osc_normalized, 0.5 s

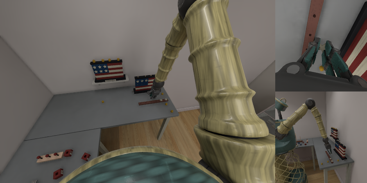R 711 -288 65, 30 -1 -96, 96 -2 30, 16. Base. Head -12 44. Camera 131 -17 727, 71 -15 -69, -20 -98 0

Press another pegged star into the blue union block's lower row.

[0.204, 0.239, 0.083, -0.006, -0.562, -0.001, 0.99, 0.000, 0.000, 0.000, 0.000, 0.000]
